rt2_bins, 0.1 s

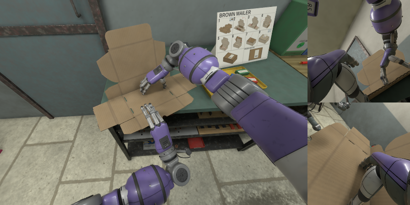R 606 -46 14, 14 6 -99, -28 96 2, 96, tips 15 -13 122, 20 106 124, 4 107 125, -13 107 122. L 422 -18 48, 89 43 -18, -16 -8 -98, 96, tips 15 12 123, 21 -102 126, 4 -106 126, -12 -107 122. Base. Head -5 51. Camera 158 -7 460, 63 -5 -78, -8 -100 0

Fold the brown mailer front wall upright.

0 128 128 128 128 128 128 15 128 128 128 128 128 128 128 128 128 128 128 128 131 129 138 126 133 129 1 128 128 128 128 128 128 128 128 128 128 128 128 128 128 128 128 128
